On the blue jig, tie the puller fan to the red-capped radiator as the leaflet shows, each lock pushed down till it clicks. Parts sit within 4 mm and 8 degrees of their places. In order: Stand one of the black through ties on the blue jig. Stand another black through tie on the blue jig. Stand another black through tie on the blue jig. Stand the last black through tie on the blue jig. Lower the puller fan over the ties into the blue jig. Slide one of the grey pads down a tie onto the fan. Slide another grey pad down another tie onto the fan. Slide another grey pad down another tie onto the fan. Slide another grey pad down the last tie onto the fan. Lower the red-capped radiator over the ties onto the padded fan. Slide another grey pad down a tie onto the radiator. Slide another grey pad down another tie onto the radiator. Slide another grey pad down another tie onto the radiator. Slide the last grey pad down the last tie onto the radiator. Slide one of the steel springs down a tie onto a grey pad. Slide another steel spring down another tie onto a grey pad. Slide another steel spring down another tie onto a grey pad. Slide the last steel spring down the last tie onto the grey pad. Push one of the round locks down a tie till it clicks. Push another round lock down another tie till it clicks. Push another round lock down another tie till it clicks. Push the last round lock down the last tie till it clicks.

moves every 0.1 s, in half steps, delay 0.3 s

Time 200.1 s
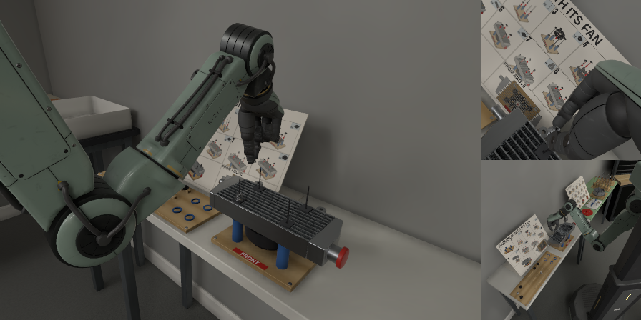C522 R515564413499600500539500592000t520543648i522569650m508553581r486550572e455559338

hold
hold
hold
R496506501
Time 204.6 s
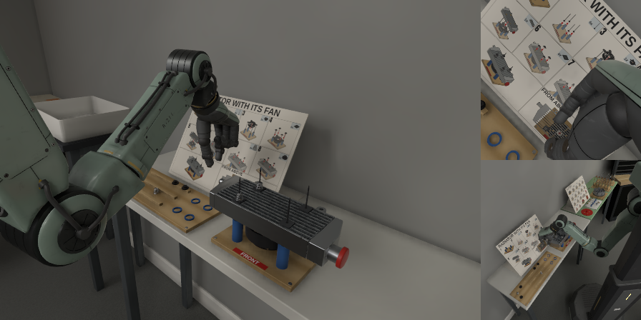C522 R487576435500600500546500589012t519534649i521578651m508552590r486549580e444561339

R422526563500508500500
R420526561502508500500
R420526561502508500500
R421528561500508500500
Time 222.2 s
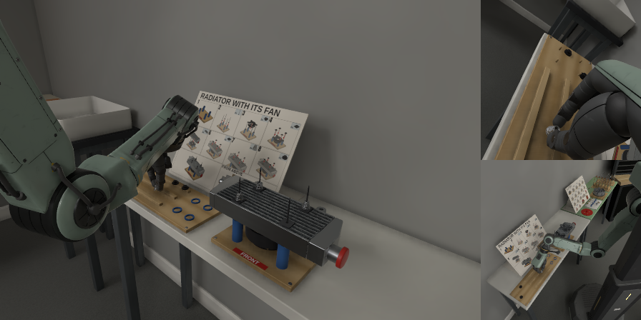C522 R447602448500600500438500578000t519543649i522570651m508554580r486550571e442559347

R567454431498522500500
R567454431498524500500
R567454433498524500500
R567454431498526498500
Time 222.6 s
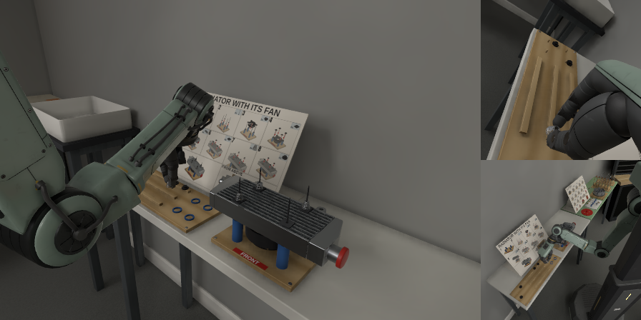C522 R461592434500600501448499586000t519543649i522570651m508553580r486550571e443561339

R569454431498528498500
R567454431496528501500
R567454433496528501500
R567452433498528498500
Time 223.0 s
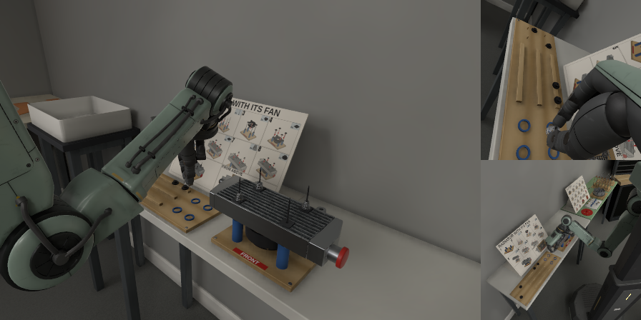C522 R476582419500600501466499594000t520543649i522570651m508553580r486550571e443562331

R567452433498528498500
R569454433498528500500
R571458432498526500500
R575462434498526498500
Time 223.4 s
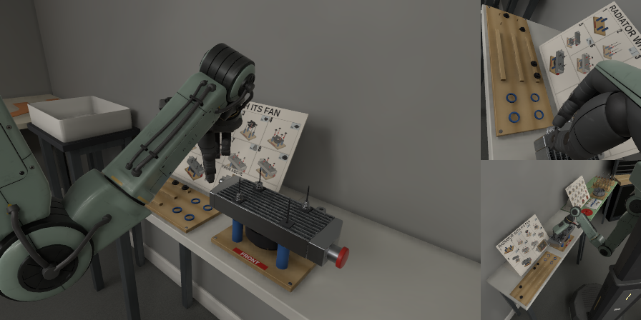C522 R491571404500600501487499599000t520543649i522570651m508553580r486550571e445563328

R582472438498524498500
R587484444496522501500
R591496451498520500500
R588504458498516498500
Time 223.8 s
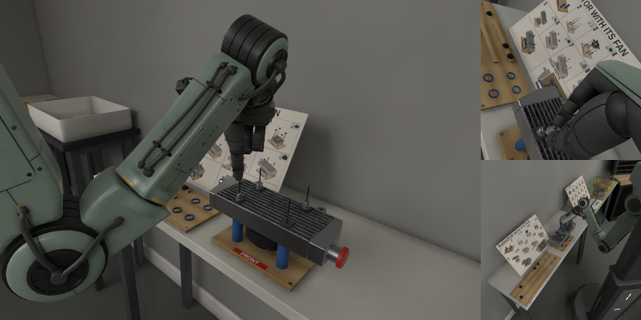C522 R507562389500600501507499600000t520543649i522570651m508553580r486550571e451562327

R569508467498510498500
R547506479498506498500
R525504491500504498500
R508502499500502498500
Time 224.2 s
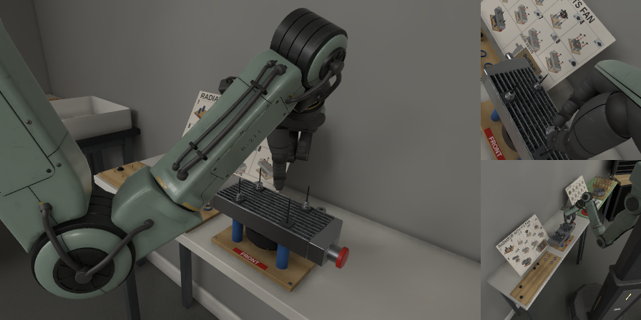C522 R526562379499600500520500598000t520543649i522570651m508553580r486550571e461559327

hold
hold
R498506500
R496512501
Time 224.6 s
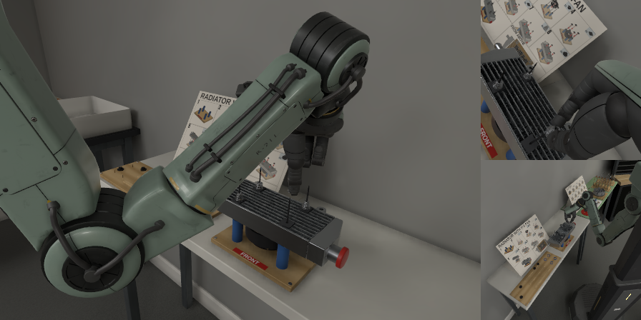C522 R530563377500600500522500598000t520543649i522570651m508554580r486550571e464558326

R496516501
R496516501
R498516500
R500516500
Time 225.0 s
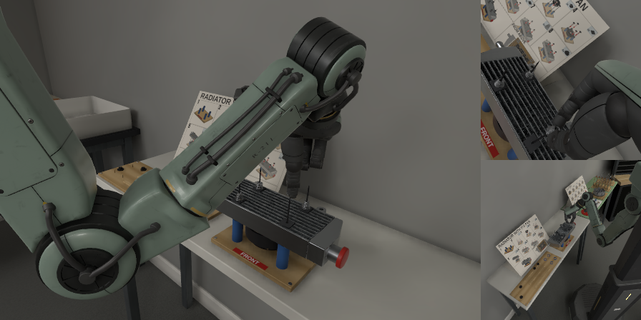C522 R530564377500600500522500598000t520543649i522570651m508553580r486550571e463559326

R500522500
R500530500
R500540500
R500546498
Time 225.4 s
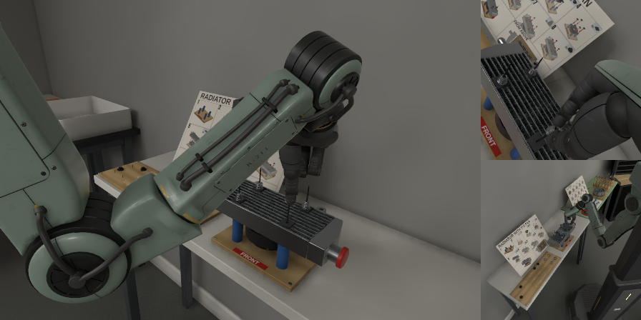C522 R530568377500600500522500598000t520543649i522570651m508553580r486550571e461560325

R500540498
R500526500
hold
hold
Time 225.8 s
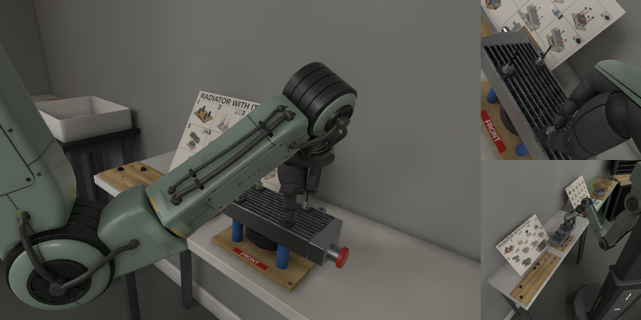C522 R529577377500600500522500598000t520543649i522570651m508554580r486550571e456561324

R500500500
hold
Rt500504499i500496499
Rt500501500i500499500
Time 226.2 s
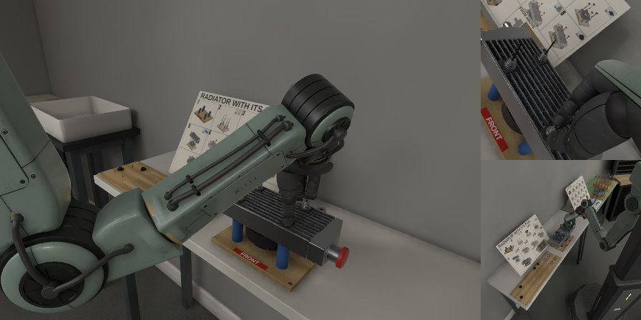C522 R529580377500600500522500598000t520543649i522570651m508553580r486550571e455561323

Rt500499500i500501500
hold
Rt500499500i500501500
Rt500499500i500501500
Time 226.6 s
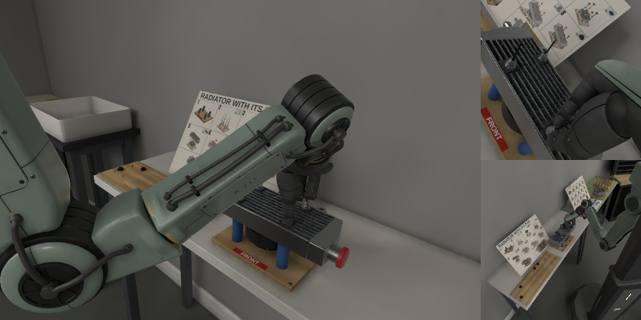C522 R529580377500600500522500598001t519543649i521571651m508553580r486550571e455561323

Rt500497500i499503500
Rt500493500i499506500m500500502r500499503
Rt500493499i499506499m500501504r500499505
Rm500501504r500499506
Rm500500503r500499505
Rm500500503
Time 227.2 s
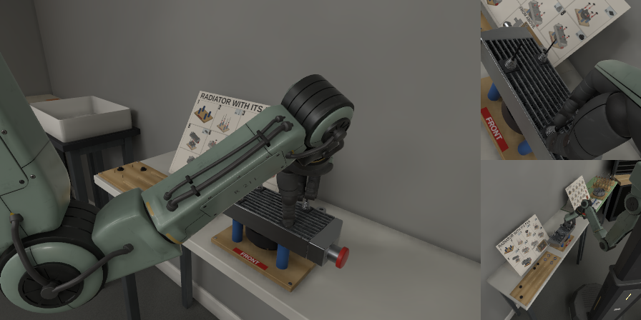C522 R529580377500600500522500598006t519539649i521574651m508553580r486550572e455561323

R500496500r500500502
R500486500m500500502
R500472500m500500502
R500460500
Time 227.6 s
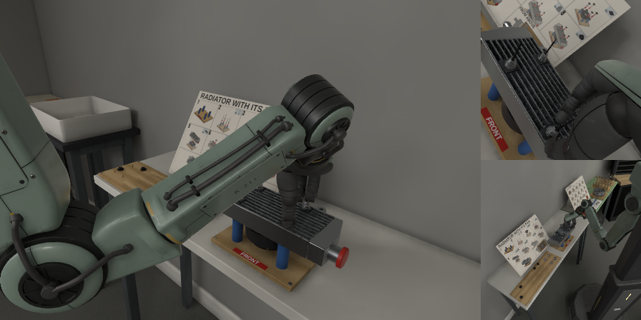C522 R529580377500600500522500598013t519534648i521578650m508554585r486548578e455561323

R500456500m500499502
R500464500
R500474500
R500486500m500499501
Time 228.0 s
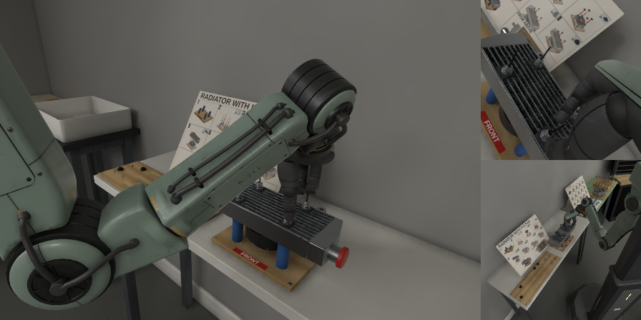C522 R529574377500600500522500598013t519534648i520579650m508554587r486549579e457561324

hold
hold
hold
Rt500495502i499507502
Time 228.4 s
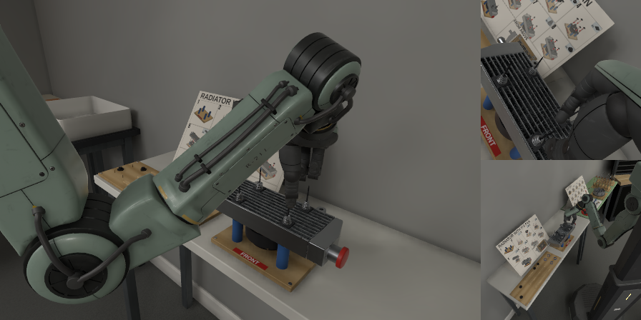C522 R529568377500600500522500598013t519534648i520579650m508553589r486549579e460560325

Rt500481503i499522503
Rt500466502i499535501
Rt501464499i500534498
Rt500471496i500524496
Ri500512497
